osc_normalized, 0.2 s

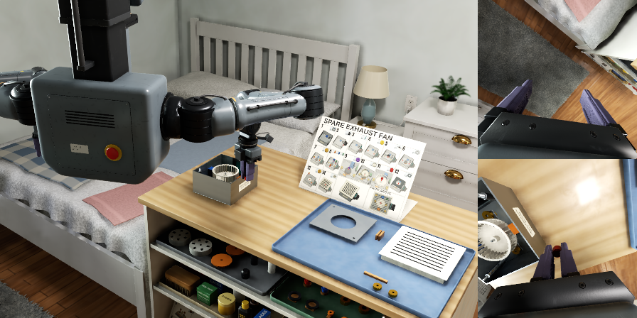R 421 -314 135, 0 -1 -100, -61 -79 1, 17. L 331 401 181, 1 0 -100, 0 -100 0, 94. Base. Camera -1196 -618 1004, 88 18 -44, 21 -98 2

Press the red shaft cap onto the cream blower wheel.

[0.209, 0.192, 0.047, 0.003, -0.004, 0.010, 0.99, 0.000, 0.000, 0.000, 0.000, 0.000, 0.000, -1.00, 0.000, 0.000, 0.000]
